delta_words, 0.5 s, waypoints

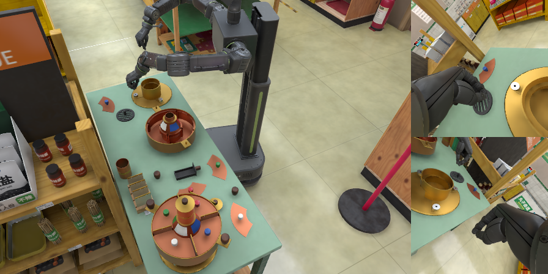R -353 998 1632, 0 100 0, -68 0 -74, 0, tips 8 39 102, 18 38 104, 5 37 58, -8 34 51, -18 33 46. L -367 1036 1309, 0 100 0, 100 0 5, 0, tips 13 -37 104, 20 -43 105, 6 -41 105, -8 -34 53, -18 -33 48. Base. Camera 1170, 1 74 68, 100 -1 0

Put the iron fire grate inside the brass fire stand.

R right 0t502500500i500501500m500500500r500500501l500500501 L left 58 down 70 near 77 cw 13 open 23t499515500i501487500m500485500r500500502l500500501 B500500500
